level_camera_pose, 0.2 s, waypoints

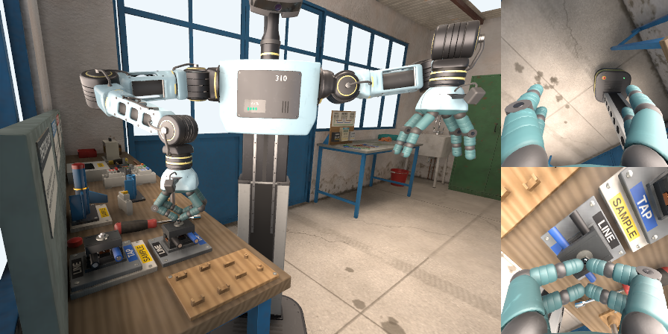R -162 267 562, 0 100 0, -100 0 -3, 2, tips 19 -9 109, 19 10 109, -19 7 108, -19 -7 108. L 401 74 537, 0 100 0, -100 0 5, 112, tips 19 66 131, 19 -66 131, -19 -66 131, -19 66 131. Base. Camera 327, 1 22 98, 100 -3 0
R459567391500600500400500497002t500500500i500500500m500500500r500500500 L600519384500600500400500505112t500500500i500500500m500500500r500500500 B500500500

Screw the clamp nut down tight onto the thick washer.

R457567390500600500421500439014t500495500i500505500m500507500r500493500
